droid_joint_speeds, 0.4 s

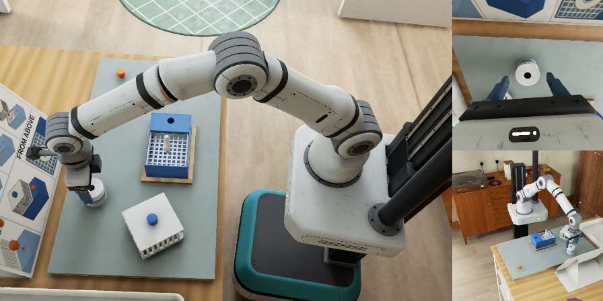R joints -18 46 75 0 59 3, 677 202 898, 0 0 -100, 26 -97 0, 80. Torso joints 457. Base. Camera 339 610 1816, 2 -53 -85, -99 -15 7

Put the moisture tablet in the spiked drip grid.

[0.00, 0.03, 0.01, 0.00, -0.03, -0.02, 0.27, 0.000, 0.000, 0.000, 0.000]
